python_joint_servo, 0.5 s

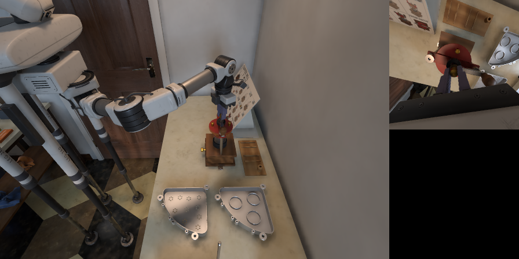R joints 44 104 -86 85 -77 95 12, 804 -4 269, 0 0 -100, 50 -87 0, 17. Torso joints 664. Base. Camera 720 -667 786, -4 74 -67, 100 1 -5
arm.servo_j([0.768, 1.808, -1.498, 1.478, -1.336, 1.666, 0.209])
arm.gripper.move(0.017)
torso.move(0.664)
base.move(0.000, 0.000, 0.000)

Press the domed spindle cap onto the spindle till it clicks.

arm.servo_j([0.760, 1.808, -1.499, 1.474, -1.337, 1.665, 0.213])
arm.gripper.move(0.000)
